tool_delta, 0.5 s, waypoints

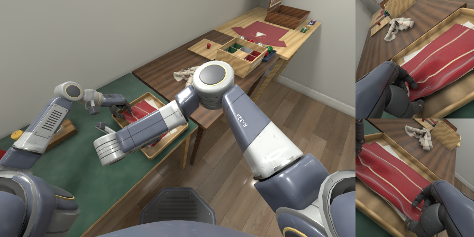R -125 522 253, -5 99 10, 59 -5 81, 15, tips 15 26 124, 16 68 125, 7 44 70, -10 41 63, -22 40 56. L -256 522 390, 10 99 -4, -74 5 -67, 14, tips 15 -27 124, 16 -68 126, 7 -44 71, -10 -41 63, -21 -40 57. Base. Head 0 55. Camera 556, 0 82 57, 100 0 0

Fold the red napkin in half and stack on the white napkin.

R503496487500500500508t500495500i499505500m500500504r500499503l500500502 L502506487500500500508t500506500i499495499m499500503r500500503l500500502
